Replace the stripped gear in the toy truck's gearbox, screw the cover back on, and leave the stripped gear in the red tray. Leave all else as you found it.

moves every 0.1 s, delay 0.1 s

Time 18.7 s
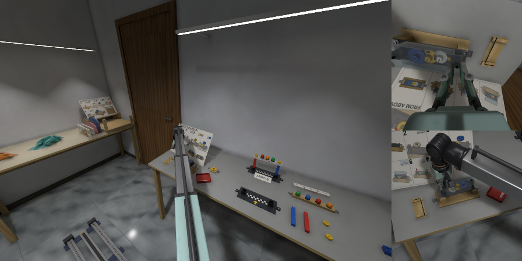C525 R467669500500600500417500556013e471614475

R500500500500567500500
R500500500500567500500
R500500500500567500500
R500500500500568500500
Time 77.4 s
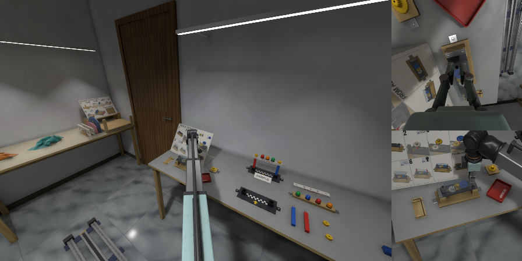C525 R495669481500600500414500449013e496615457

R500500500500567501500
R500500500500567500500
R500500500500567500500
R500500500500568500500
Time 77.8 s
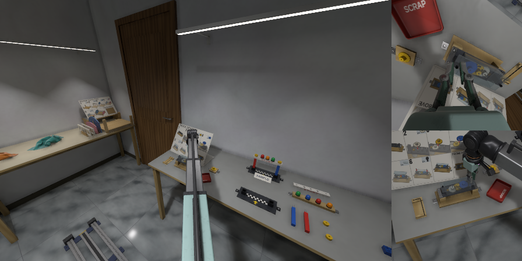C525 R495669481500600500402500519013e496615457

R500500500501568500500
R500500500500568500500
R500500500500567500500
R500500500500567500500
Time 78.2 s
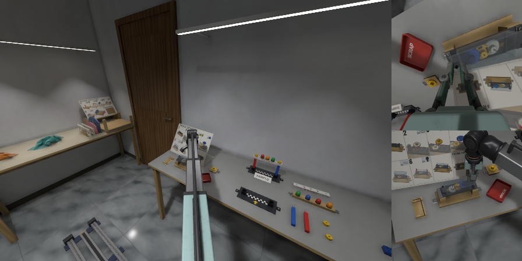C525 R495669481500600500448500585013e496615456

R500500500500567500500
R500500500500567500500
R500500500500568500500
R500500500500568500500
